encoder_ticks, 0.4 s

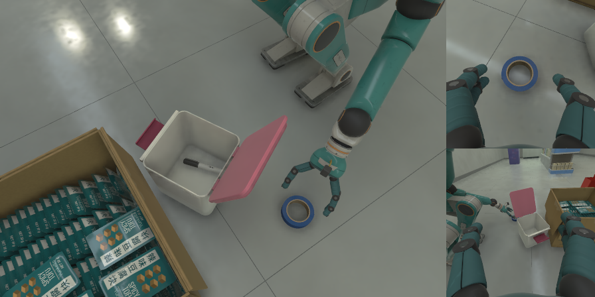R joints 56 47 13 104 114 -91 27, 518 -171 504, -10 95 -31, 99 11 -1, 126, tips 0 -75 146, 12 74 147, -12 74 147. L joints 13 -5 26 97 14 -21 83, 350 391 84, 61 25 -75, 38 -93 0, 110, tips 0 64 145, 12 -63 147, -12 -63 147. Torso joints 21. Camera 684 500 912, -24 -38 -89, -84 55 -1
2681,2584,2200,3232,3342,1010,2360,126,0,-75,146,12,74,147,-12,74,147,2199,1988,2339,3152,2211,1810,2988,110,0,64,145,12,-63,147,-12,-63,147,21

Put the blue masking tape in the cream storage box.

2681,2584,2200,3232,3341,1010,2360,126,0,-75,146,12,74,147,-12,74,147,2213,1995,2343,3127,2212,1819,2988,105,0,59,146,12,-60,147,-12,-60,147,21
